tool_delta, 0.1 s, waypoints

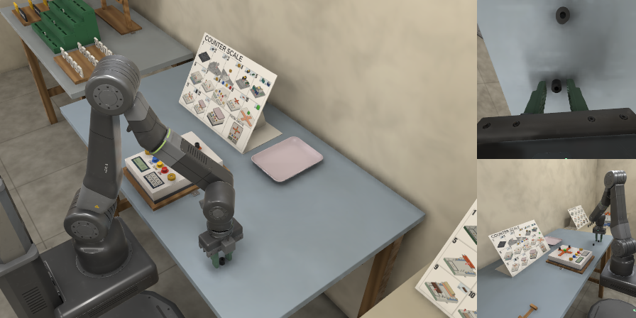R -58 1032 774, 0 100 0, 81 0 58, 32. Base. Camera 1050, -1 65 76, 100 1 0

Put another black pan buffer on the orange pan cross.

R501500502499500501500 B500500500
